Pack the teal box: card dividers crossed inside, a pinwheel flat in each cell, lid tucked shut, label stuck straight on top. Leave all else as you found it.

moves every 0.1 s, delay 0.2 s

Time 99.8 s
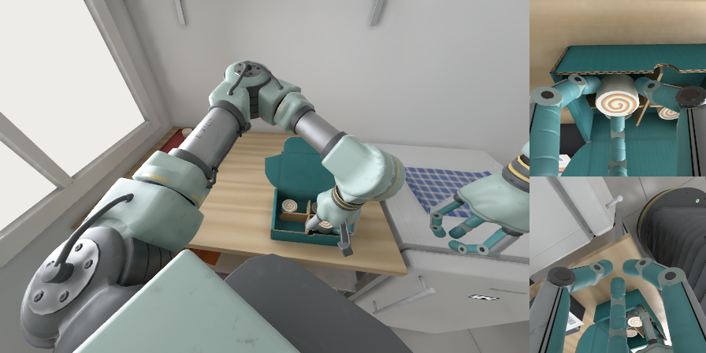C544 R594585294501600499408500460014t500485646i513508646m487508647e631537237 L542609316500597522408509461044t500530646i527485646m473484646e493536350 E536544

Lt500501500i501500500m499500500
Lt500502500i502499500m498499500
hold
hold
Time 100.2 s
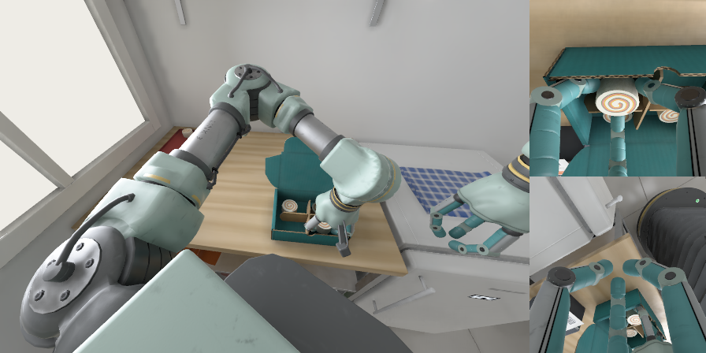C544 R594585294501600499408500460014t500485646i513508647m487508647e631537237 L542610316500597522408509461046t500531647i527485647m473484646e493537350 E536544

hold
hold
Lm501500500
Li501499500m501501500
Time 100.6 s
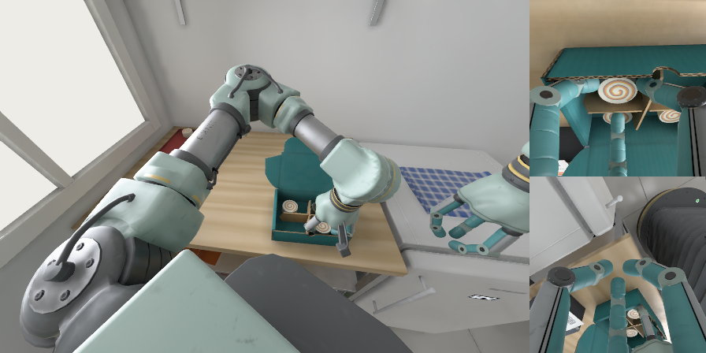C544 R594585294501600499408500460014t500485646i513508647m487508647e631537237 L542610316500597522408509461049t500532647i528485647m471483646e493537350 E536544

hold
L499497499i501498499
L500493498
L500485497
L500477495t500503500i504497500m498498500e499486496
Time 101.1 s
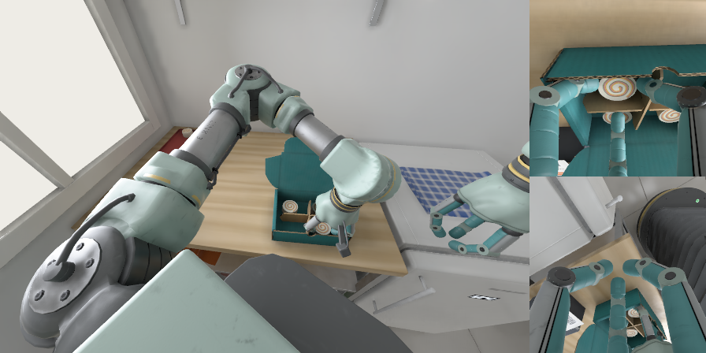C544 R594585294501600499408500460014t500485646i513508647m487508647e631537237 L542610316500597522408509461048t500532647i529484646m472484646e493537350 E536544

L497466496500498500500t500506499i505497500m496497500e494477495
L491457498500496500500t500506500i504498501m495497501
L479448505500492500500
L467443512500489500500
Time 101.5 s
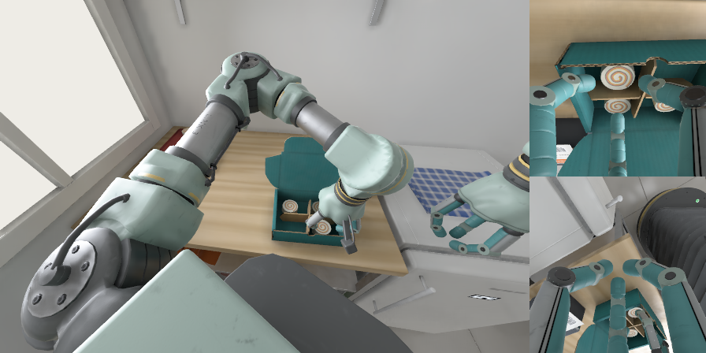C544 R594584294501600499408500460014t500485646i513508647m487508647e631537237 L542602315500597522409509460056t500536647i532481646m470482646e492531349 E536544

L456442520500486500500e441459497
L450445527500484500500
L445452533501483500500
L442459538501483500500
